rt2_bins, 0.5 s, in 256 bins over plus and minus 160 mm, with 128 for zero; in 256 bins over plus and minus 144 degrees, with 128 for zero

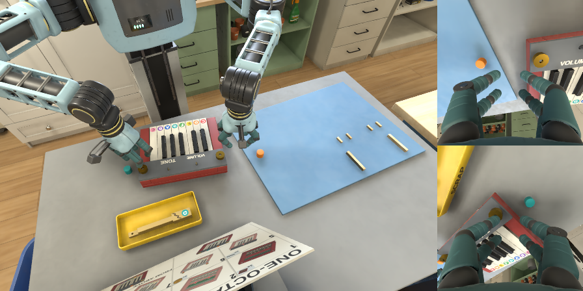R 453 -202 88, -8 12 -99, -84 -54 0, 31, tips 19 -24 131, 19 23 131, -19 24 131, -19 -23 131. L 536 73 89, -16 7 -98, -41 -91 0, 30, tips 18 24 131, 19 -23 131, -19 -23 131, -19 23 131. Base. Camera 922 -153 630, -57 24 -79, 45 89 -5

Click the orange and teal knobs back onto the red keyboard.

0 111 105 129 129 129 179 185 128 128 128 128 128 128 128 128 128 128 128 128 136 143 128 128 129 170 185 128 128 128 128 128 128 128 127 128 128 128 128 128 128 128
